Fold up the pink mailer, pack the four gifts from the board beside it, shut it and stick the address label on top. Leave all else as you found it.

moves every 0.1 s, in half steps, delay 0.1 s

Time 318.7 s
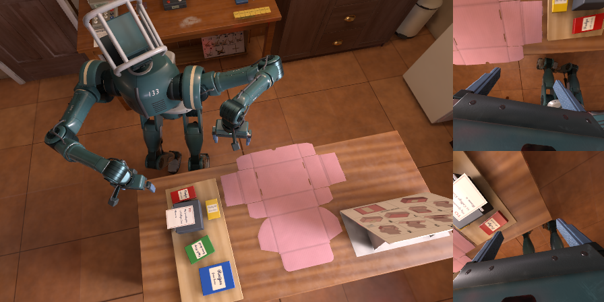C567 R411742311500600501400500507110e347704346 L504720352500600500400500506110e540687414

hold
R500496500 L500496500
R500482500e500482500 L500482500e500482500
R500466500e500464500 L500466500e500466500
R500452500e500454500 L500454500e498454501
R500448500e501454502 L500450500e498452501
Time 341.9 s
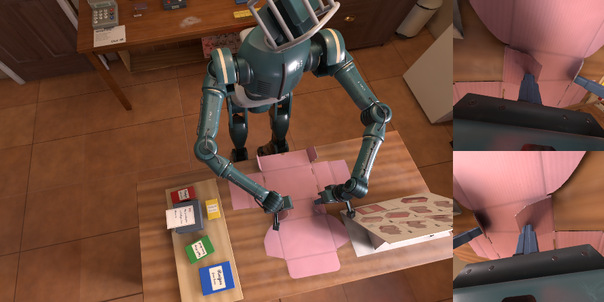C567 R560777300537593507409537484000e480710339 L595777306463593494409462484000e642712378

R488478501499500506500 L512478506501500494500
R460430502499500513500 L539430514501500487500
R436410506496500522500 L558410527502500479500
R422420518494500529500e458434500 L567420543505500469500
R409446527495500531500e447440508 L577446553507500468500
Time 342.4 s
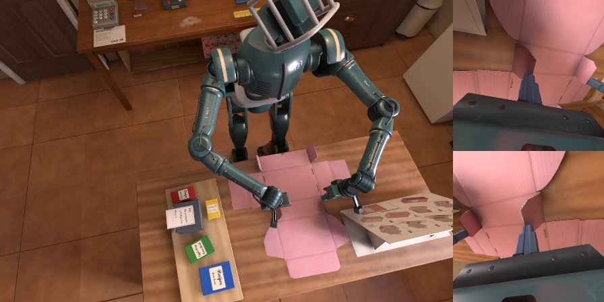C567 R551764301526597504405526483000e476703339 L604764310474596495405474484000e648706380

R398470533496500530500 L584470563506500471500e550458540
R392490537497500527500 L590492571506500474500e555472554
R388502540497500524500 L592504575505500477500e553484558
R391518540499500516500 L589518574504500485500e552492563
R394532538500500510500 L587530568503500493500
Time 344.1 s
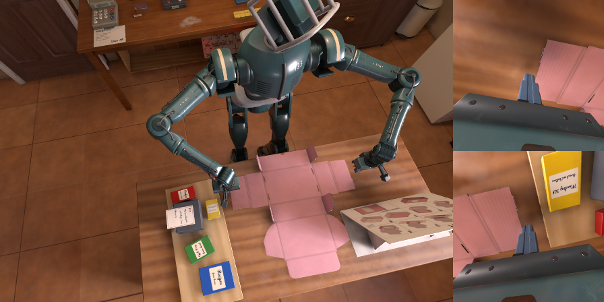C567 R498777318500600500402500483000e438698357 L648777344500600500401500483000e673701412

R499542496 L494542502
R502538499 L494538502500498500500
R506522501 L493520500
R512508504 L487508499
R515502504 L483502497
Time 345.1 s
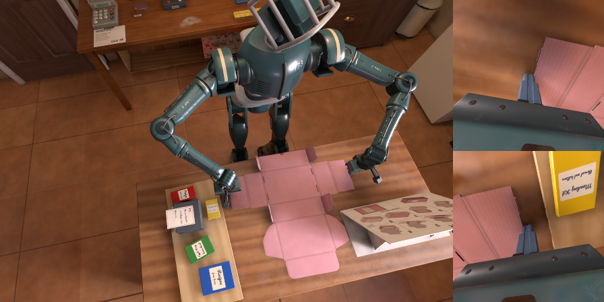C567 R498784318500600500402500483000e439701356 L644784344501600500402501482000e671704409

R496472498 L478470496
R511454502 L483456497
R522448504 L478450496
R533448506e509478491 L467448494e497476490
R545450508500498497500 L455450492
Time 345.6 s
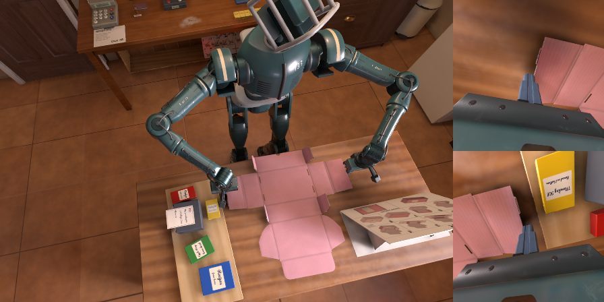C567 R496776318499600500401499483000e437698358 L639776343501600500402501482000e671702408

R556456510 L444458490500502503500
R564466511 L436466489
R571480511 L428480488
R574494511 L429492486
R572508512 L429504486
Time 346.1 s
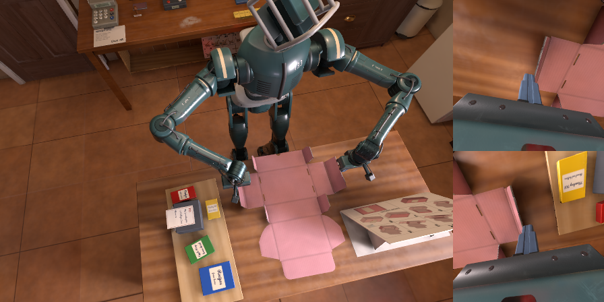C567 R511765320499600500402499482000e446695350 L623765340501600500402501482000e666698399

R567514511e551504469 L433514489
R559526510e548506474 L441526490e472506464
R549534507 L451536493e472510468
R539542507 L461542493
R531546505 L469546495
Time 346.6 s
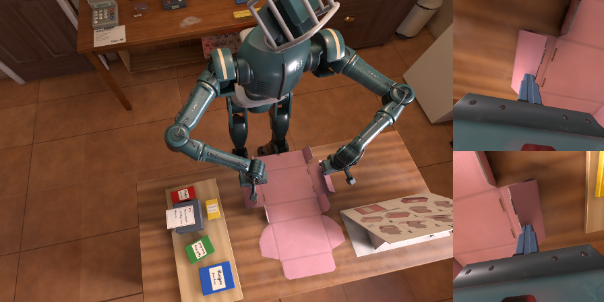C567 R527771323500600500402500482000e458698344 L608771337500600500402500482000e659702390

R522546504 L479546495
R512536504500500500514 L488536496500500500514
R498486504500500500511 L502486496500500500511
R485432510500500500540 L515434490
R484408526499500498537e466452511 L516410471
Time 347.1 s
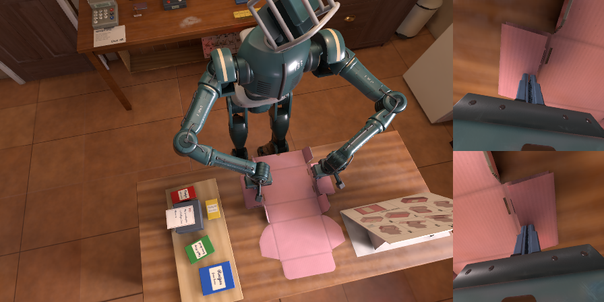C567 R530775324500600500402500482011e459698343 L605775336500600500402500482011e657702388

R489420547496500498500 L511420450503500500533
R497452566483500497500 L503450432514500502500
R503480574468500496500 L496476422523500505500
R505496570467500494500 L494494429525502504500e416500440
R507500559471500494500 L493500441520502503500e416500444
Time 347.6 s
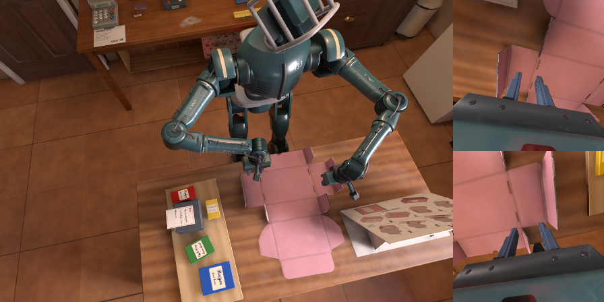C567 R528761337502599487402499482044e454692346 L607760322498600509402500482033e648698380

R505502553475500496500 L495504447517500503500e414504451
R503504547480500497500 L495504455514500502500e414508458
R505498524488500496500 L496500473508500501500
hold
hold
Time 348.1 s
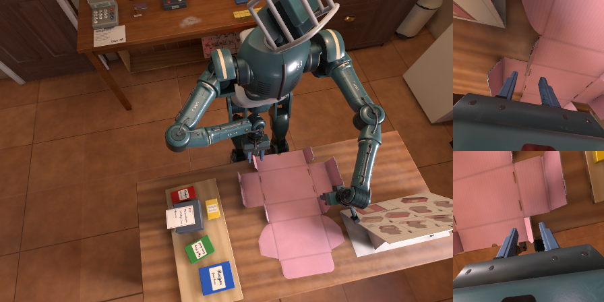C567 R530761350506594466402500482044e457694344 L605760310495597524402500483044e627699368

hold
hold
R502518499489500498489 L502538496500500500489
R503536498478502496500 L503572493500500500478
R506542498475502496500 L498584494
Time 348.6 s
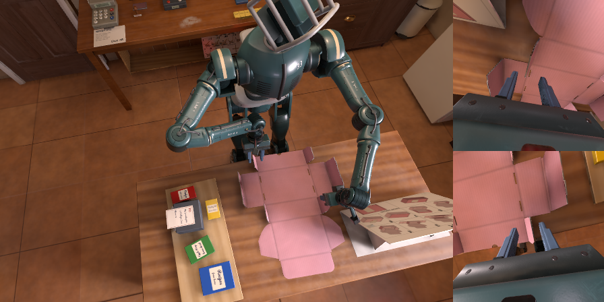C567 R530762350507593463402500482039e457695344 L605763309496597524402500483043e627701368

R507542500475500496489 L493568497499500498478
R508552501483500497500e530540494 L489540498
R508558501493500497486e523536498 L490514497498500501485
R510538503 L493502497
R510514503500500500486 L500502500500500500500
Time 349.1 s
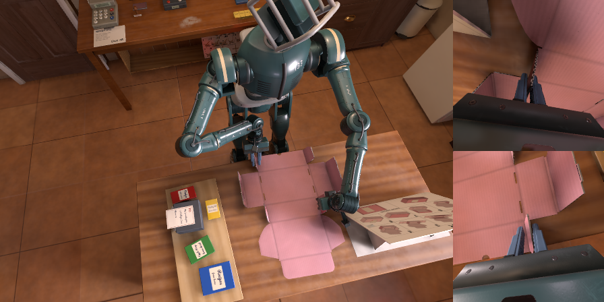C567 R532776350510584447402500483012e465708342 L603777308495597524401499483003e620708367

R506504501
hold
hold
R496504498504500502500
R497502495521500505500
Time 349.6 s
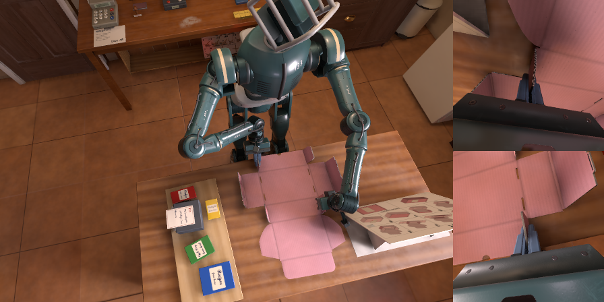C567 R534777350510584447402501483002e467708342 L603777308495597524402499483002e620708367

R497498490540500511500
R497498485556500514500
R497498482566502514500 L502502499
R498500480572502512500
R499504478572502512500
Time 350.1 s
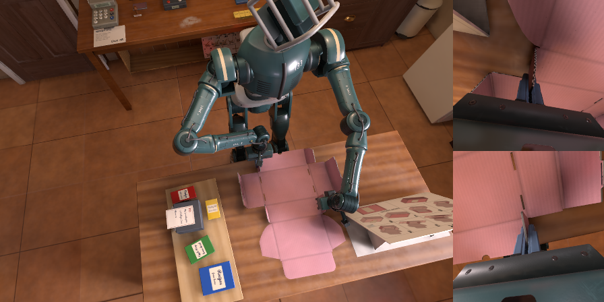C567 R534775347503598481402499482003e462700342 L603777308495597524402499482002e620709367

R499508478571502514500
R499512478571502514500
R499516481569500515500
R499520481568500513500
R498522487562500512500e585550492
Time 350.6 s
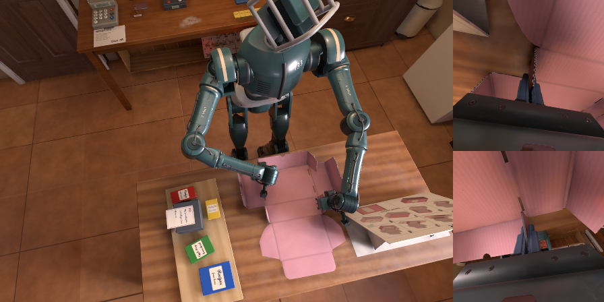C567 R535773341493589546401501483002e471704340 L603777308495597524402499482002e620708367

R499524491554500511528e579544501
R497522500532498507500
hold
R502498499
hold
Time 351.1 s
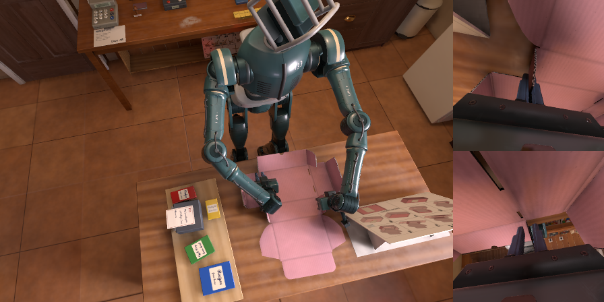C567 R535777339487564576402500483022e487714339 L603777308495597524402500483002e620708367

hold
R500492497497500500500
R501454494478500496500
R502414489461500493518
R503404473454500491500
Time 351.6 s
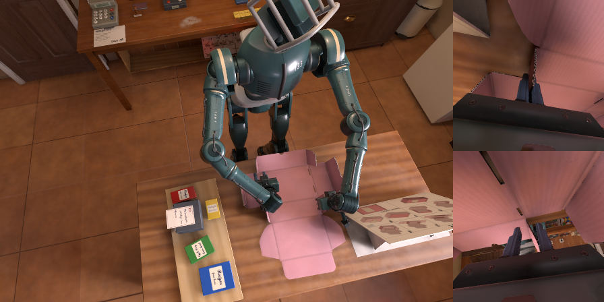C567 R535770338488572568402500483030e479705338 L603777308495597524402500483002e620708367

R505422452455502492500 L500502500499500498500
R508454431465502495500 L498500501488500496500
R507480419475500496500e515472494 L500498503477500495500
R508494414479498495500e525482494 L499496506470500496500
R507496399477500495500e531488492 L500496507462500495500
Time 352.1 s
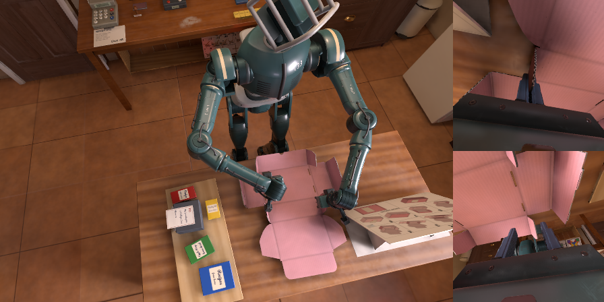C567 R537756324493590542401500483048e476695338 L603777309498599516402501483002e628707370

R509496388472500495500e540492494 L500494510453500492500
R506496415479500498500e532496497 L499494513447500491500
R503498463490500500500e516494498 L499496513444500490500
R501502492e503496500 L500498514444500490500
R502502499500500500503 L499500516446500489500
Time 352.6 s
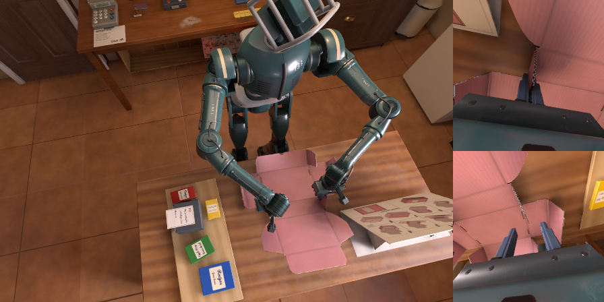C567 R538755303495596526401500483048e484692337 L603775312505596473402500482002e649703381

R500526500500500500500 L498500511461500493500
R500558500500500500476 L498500504480502497500
R503574500
R507570500500500500460 L500502497
R510546500
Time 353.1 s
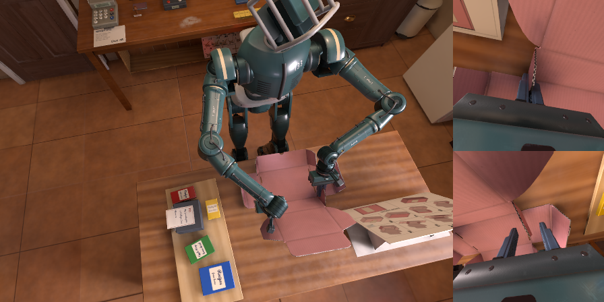C567 R539766303495596526401500483036e486700337 L602775314509585448401500483002e654704386

R512522504500500500469
R510508503
hold
L503502498499498498500
R493502497 L506502498499498498525
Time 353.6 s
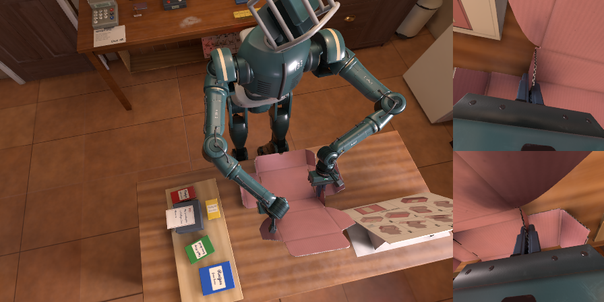C567 R542771304496597526401501483003e488701337 L601775314507585448401499484002e654704386

hold
R496502498498500501500 L504500499499498498500
hold
hold
hold
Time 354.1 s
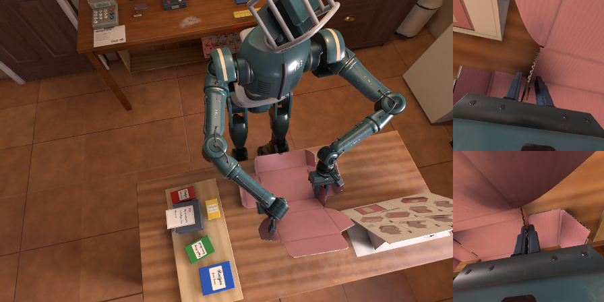C567 R541771303496596526401500483002e488701337 L602775314509585448401500483027e654704386

L500500500500500500528
L498468511516500501500e498472494
L495424531536500506540e500442493
L490408544542514504540e506432498
L489422554540534501532
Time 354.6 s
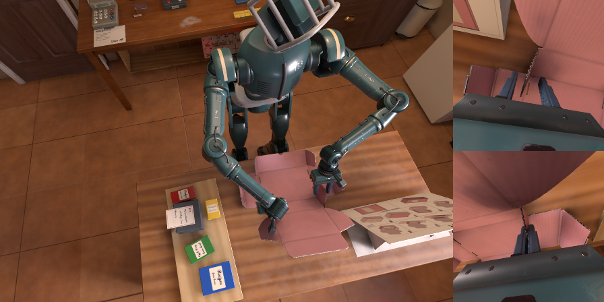C567 R541771303496596526401500483002e488701337 L602767317508591458402500483048e655699385

R499502506483500500500 L489450564531558495500
R499502513462500495500e432474504 L490474569522580489500
R498504518448500493500e418468509 L490488573516590488500
R496504522444500490500e429472511 L490490573515594490500
R497506524447498491500e440480513 L493490573515594490500
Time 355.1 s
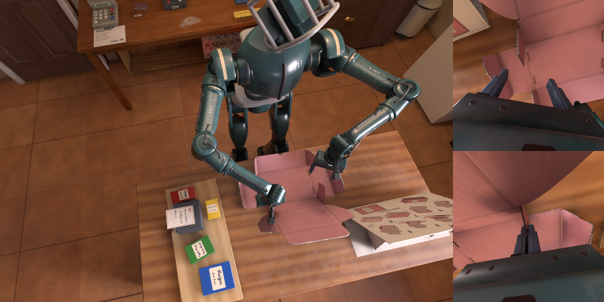C567 R541771306499600503401499484002e477697338 L599755334498598482408506539080e659690389

R499506523450498491500e456488511 L493490573515594490500
R498508521450500491500e474500508 L493492573515592490500
R498510518448500493500 L494492571515590490500
R499512513461500493500 L497494551510566493500
R499514506480500497500 L498496521505530497500
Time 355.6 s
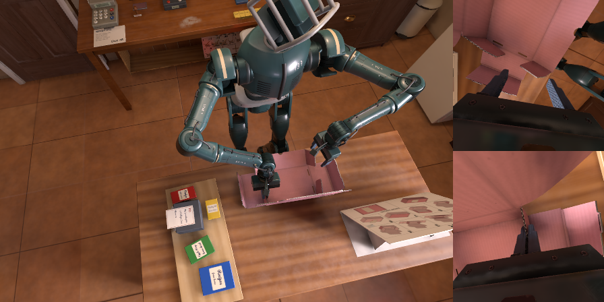C567 R540773312507590457401500483002e466695340 L597753354499600498471502596080e662687393

R500512500
hold
hold
hold
hold
L497524507
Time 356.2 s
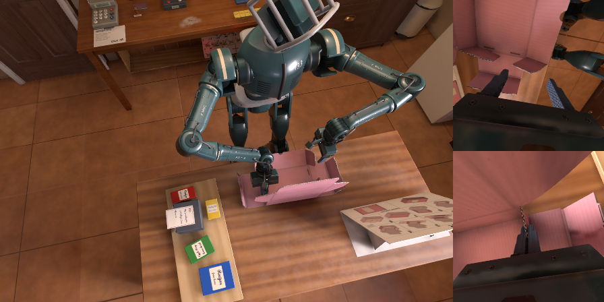C567 R540774313508586449401500483002e466698341 L597752356500600500483500599080e661687393

L494548512500498500500
L492558516
L492556513e495524493
L496546505e495518493
L499530496e497510495
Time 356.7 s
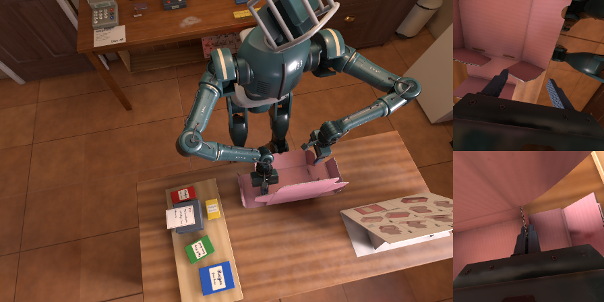C567 R540774313508585449401500484002e466698341 L595763359500600500483500598080e661692392

L501512484
L505496472
L506486459
L508478453
L509484450501500502500
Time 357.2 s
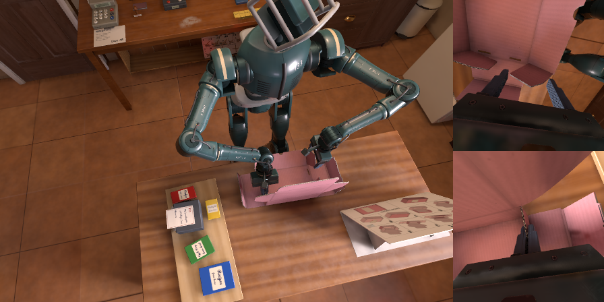C567 R540774313508585449401500483002e466698341 L596763352501600500483500598080e659692389

L509490447
L509500447
L509508447
L509516447
L508524453e484510484
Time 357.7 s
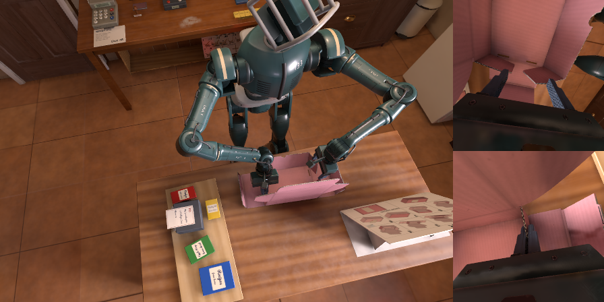C567 R540774313508585449401500483002e466698341 L598761340500600501483499598080e656692386

L506536474e489508488
L502542496497500500496e495516496
L500540507e500518500
L501536512500500500496
hold
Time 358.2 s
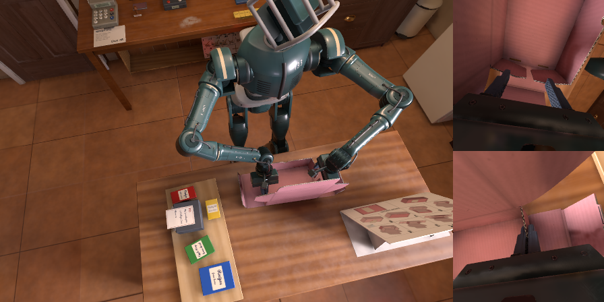C567 R540775313509585449401500483002e466698341 L600764332500600500483500598068e653694383

hold
hold
R499506498503500500518
hold
L500528510502500499503
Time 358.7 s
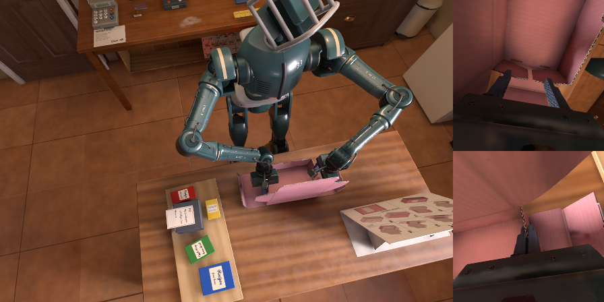C567 R540775313509585449401500483005e466698341 L599765333499600500483500598068e653694384

R500500497500500500500 L501528512502500499503
L501528512502500499503
L501528512502500499503
R499480508500500500529 L501528512502500499503
R497444527 L499528513503500500497
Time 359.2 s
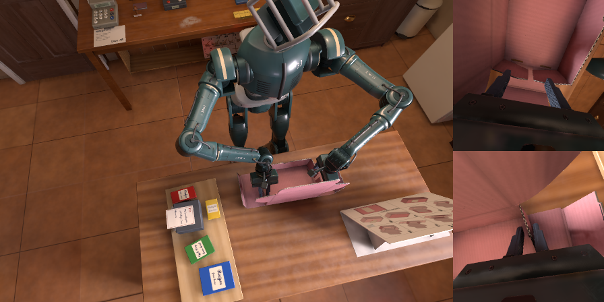C567 R540775313509586449401500483020e466698341 L600765333500600499483501598071e653694383

R485424538506500498540e468454510 Le503512500
R469430539515498497500
R446448531529496496500
R424466524544494493500
R412484511550494491500
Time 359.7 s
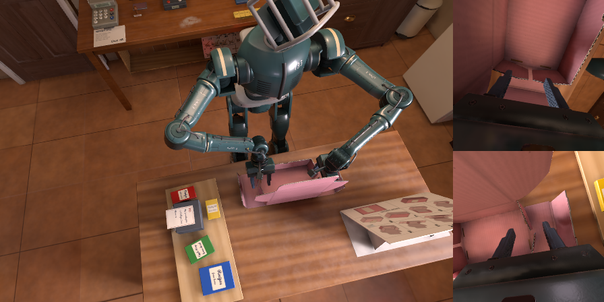C567 R533759321511590459402504482061e454689346 L599765333500600499483501598066e653694383

R411500495552496490500
R433508489540498491500
R468506493519500496500
hold
hold
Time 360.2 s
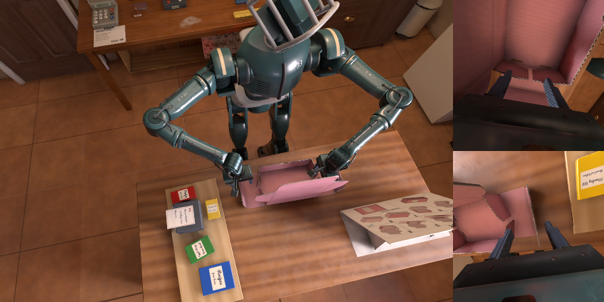C567 R514758322519598494403518483065e438689357 L599765333500600499483501598066e653694384

hold
hold
R500502497
hold
R499502498
hold
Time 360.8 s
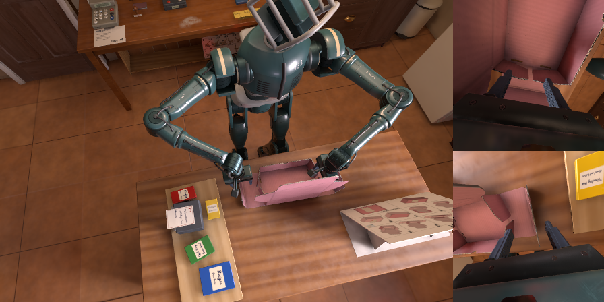C567 R515758321519598494403517483065e438689357 L599765333500600499483501598066e653694383

hold
hold
R509538499503500500500
R517574500506500501500e525520477
R520590501506500501500e532526472
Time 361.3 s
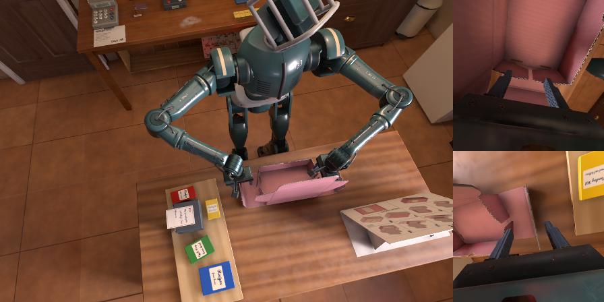C567 R516766322518598496403517483065e441691354 L599765333500600499483501598066e653694384

R520584501506500501500
R521568502508500501500
R522548504510500500500
R525528504506500501500
R527508503502500499500
